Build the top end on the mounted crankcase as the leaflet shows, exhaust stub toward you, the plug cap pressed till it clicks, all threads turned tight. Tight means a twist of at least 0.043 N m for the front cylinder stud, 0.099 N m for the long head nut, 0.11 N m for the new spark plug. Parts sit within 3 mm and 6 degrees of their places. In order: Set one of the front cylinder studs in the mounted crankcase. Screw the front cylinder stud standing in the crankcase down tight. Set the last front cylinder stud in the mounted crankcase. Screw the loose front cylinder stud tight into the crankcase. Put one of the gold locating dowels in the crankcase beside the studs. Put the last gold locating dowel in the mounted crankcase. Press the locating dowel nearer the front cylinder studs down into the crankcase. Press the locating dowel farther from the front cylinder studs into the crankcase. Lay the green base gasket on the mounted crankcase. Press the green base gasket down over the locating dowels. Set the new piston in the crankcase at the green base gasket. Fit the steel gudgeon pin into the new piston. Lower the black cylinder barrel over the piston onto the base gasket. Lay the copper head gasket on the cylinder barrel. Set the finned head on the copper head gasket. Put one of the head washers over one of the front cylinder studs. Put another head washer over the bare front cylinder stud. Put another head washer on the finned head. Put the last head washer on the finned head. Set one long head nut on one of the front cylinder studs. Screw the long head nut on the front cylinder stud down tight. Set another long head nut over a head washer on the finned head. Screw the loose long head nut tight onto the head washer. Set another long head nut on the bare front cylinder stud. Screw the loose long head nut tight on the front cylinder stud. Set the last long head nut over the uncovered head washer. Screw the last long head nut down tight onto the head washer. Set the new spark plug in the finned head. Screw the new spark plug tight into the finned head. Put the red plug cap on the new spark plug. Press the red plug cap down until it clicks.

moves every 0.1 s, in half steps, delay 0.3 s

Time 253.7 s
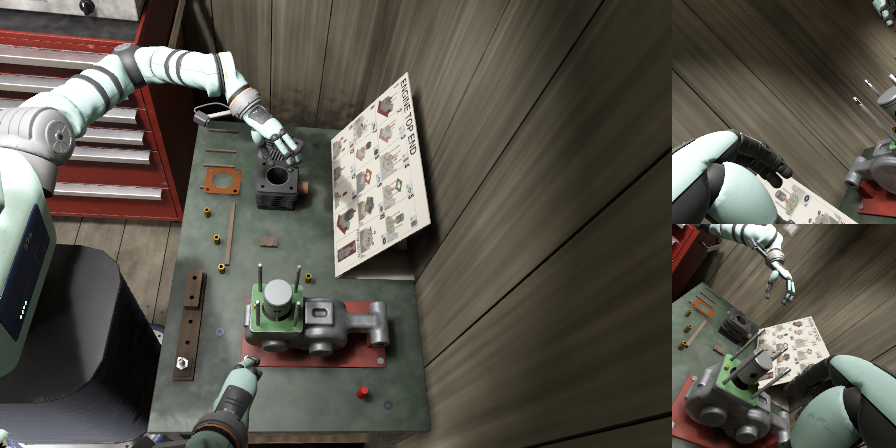C558 R490677290507598520534479592050t512497605i513582605m506537562e452700235 L497684402538587469423548541046t513490605i518432605m503431605e408687465

L496536549491434531500e503456503
L498538545486434531500e516466498
L498542540485434530500
L498542536485434530500
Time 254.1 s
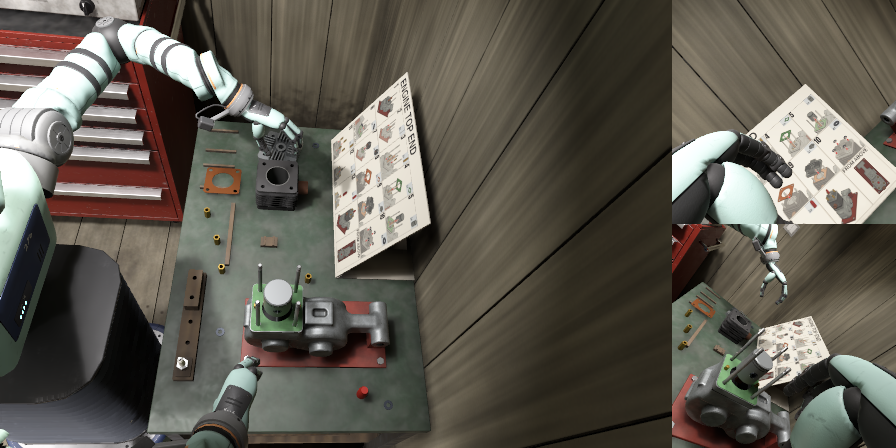C558 R490677290507598520534479592050t512497605i513582605m506537562e452700235 L496692415529594482404529495046t513490605i517431605m503431605e404675467

L496544533483434530500
L497546532481436529500
L497546532481436529500
L496546533483434530500
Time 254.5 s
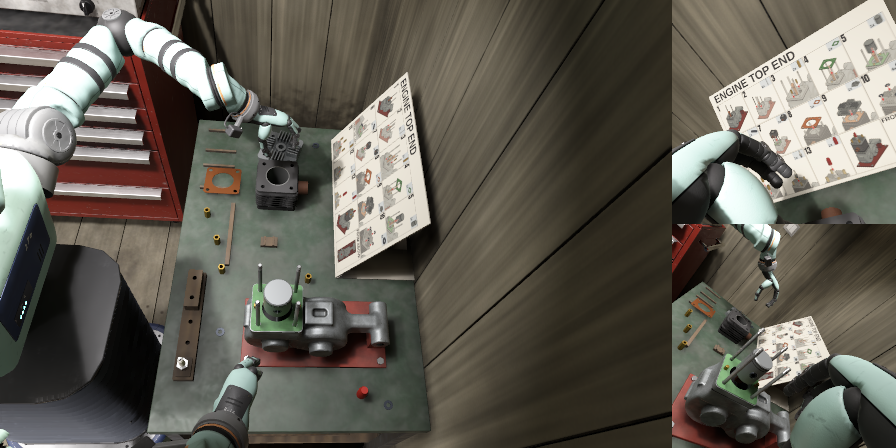C558 R490677290507598520534479592050t512497605i513582605m506537562e452700235 L496702424516597481415503447046t513490605i517431605m503431605e410671466

L496546533483434530500
L499546532481436529500
L499546532482438527500
L496542529484442526500
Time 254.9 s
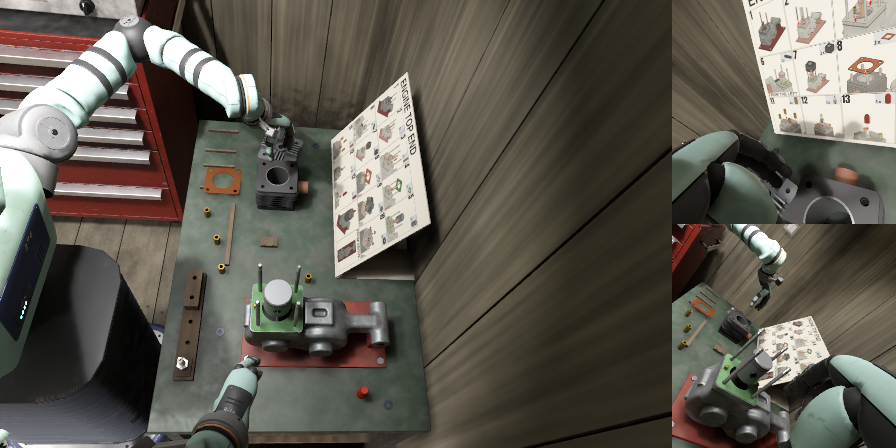C558 R490677290507598520534479592050t512497605i513582605m506537562e452700235 L495714431505596472453478415046t513490605i517431605m503431605e418673463

L495534526489452521500
L496518514493472512500
hold
hold
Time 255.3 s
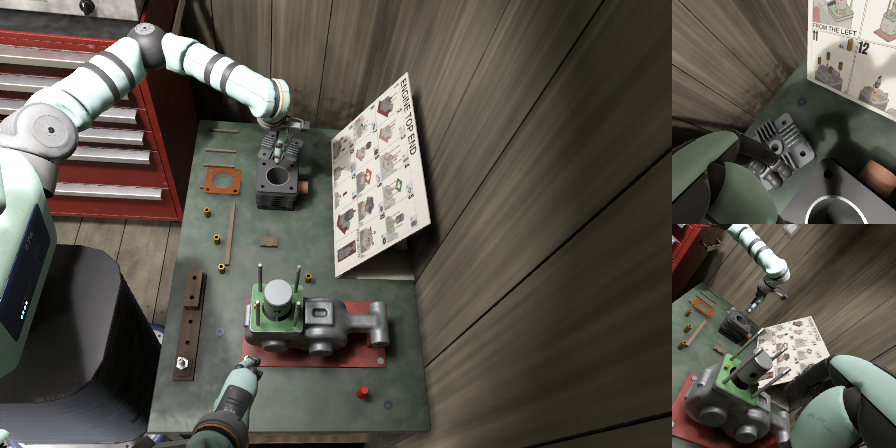C558 R490677290507598520534479592050t512497605i513582605m506537562e452700235 L495723437501592462498462408046t513490605i517431605m503431605e424674460

L498496499
hold
hold
L497514497
